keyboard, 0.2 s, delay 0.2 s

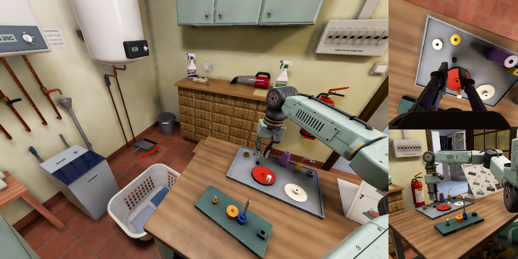R 285 431 455, -1 100 0, 98 1 -18, 24. Base. Camera 1355, 0 57 82, 100 0 0

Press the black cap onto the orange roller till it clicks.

> f1 w1
